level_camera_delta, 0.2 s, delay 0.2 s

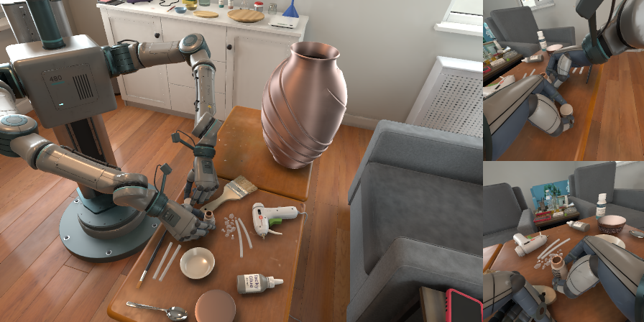R -57 644 483, 59 69 43, 59 0 -81, 11, tips 15 26 122, 15 67 123, 6 36 85, -8 31 76, -18 32 68. L -118 646 557, -41 89 -22, -46 1 89, 8, tips 15 -28 122, 15 -66 123, 6 -35 84, -8 -31 76, -18 -31 68. Camera 661, 4 65 76, 100 -5 0

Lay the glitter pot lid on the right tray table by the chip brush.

R500500500500500500496t500503500i500497500m500500500r500500499l501501500 L500502500500500500507t500506500i500495500m500500500r500501499l500499500
